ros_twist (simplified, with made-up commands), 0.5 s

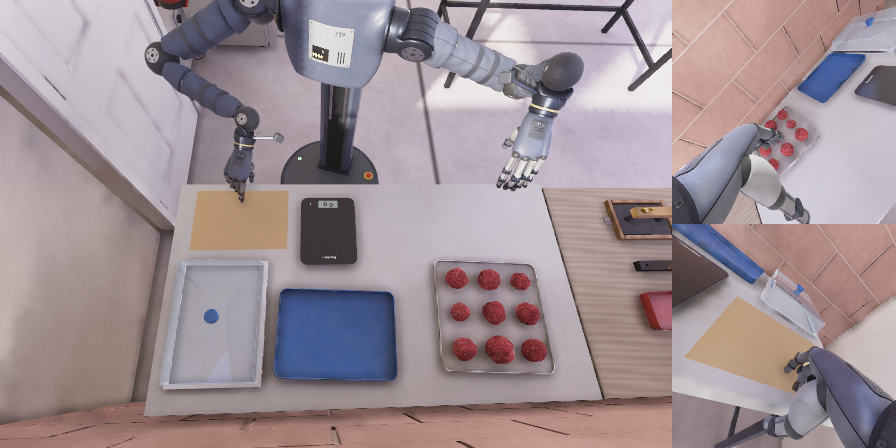R 465 -176 4, 20 0 -98, 98 2 20, 47, tips 15 5 124, 15 90 125, 6 44 75, -10 40 66, -21 39 59. L 364 506 301, 0 0 -100, -100 0 0, 96, tips 15 12 123, 21 -106 124, 4 -106 125, -13 -107 122, -28 -104 102. Base. Camera 924 190 1001, -39 -5 -92, -25 97 5

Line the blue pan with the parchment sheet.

right_twist: {linear: {x: -0.051, y: -0.017, z: -0.028}, angular: {x: 0.02, y: -0.70, z: 0.00}}
right_gripper: {position: 0.045}
right_thumb: {thumb_x: 0.000, thumb_y: 0.000, thumb_z: 0.000}
right_index: {index_x: -0.001, index_y: -0.003, index_z: 0.001}
right_middle: {middle_x: 0.000, middle_y: 0.000, middle_z: 0.000}
right_ring: {ring_x: 0.000, ring_y: 0.000, ring_z: 0.000}
right_little: {little_x: 0.000, little_y: 0.000, little_z: 0.000}
left_twist: {linear: {x: 0.000, y: 0.000, z: 0.000}, angular: {x: 0.00, y: 0.00, z: 0.00}}
left_gripper: {position: 0.096}
left_thumb: {thumb_x: 0.000, thumb_y: 0.000, thumb_z: 0.000}
left_index: {index_x: 0.000, index_y: 0.000, index_z: 0.000}
left_middle: {middle_x: 0.000, middle_y: 0.000, middle_z: 0.000}
left_ring: {ring_x: 0.000, ring_y: 0.000, ring_z: 0.000}
left_little: {little_x: 0.000, little_y: 0.000, little_z: 0.000}
cmd_vel: {linear: {x: 0.000, y: 0.000}, angular: {z: 0.000}}
